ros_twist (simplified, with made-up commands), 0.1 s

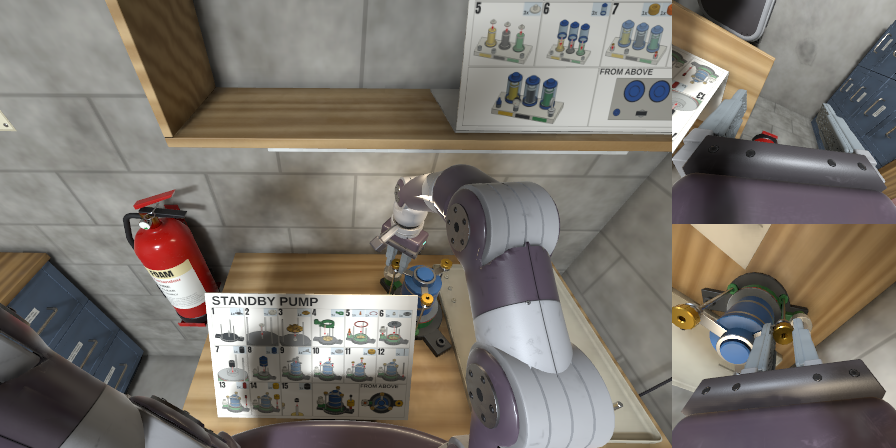R 492 -143 185, 0 1 -100, 64 77 1, 26. L 136 388 177, 0 -1 -100, -30 95 -1, 94. Base. Camera 23 4 769, 72 1 -69, 1 -100 0

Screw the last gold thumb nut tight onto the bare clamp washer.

right_twist: {linear: {x: -0.003, y: 0.000, z: -0.001}, angular: {x: 0.00, y: 0.02, z: -1.95}}
right_gripper: {position: 0.000}
left_twist: {linear: {x: 0.000, y: 0.000, z: 0.000}, angular: {x: 0.00, y: 0.00, z: 0.00}}
left_gripper: {position: 0.094}
cmd_vel: {linear: {x: 0.000, y: 0.000}, angular: {z: 0.00}}
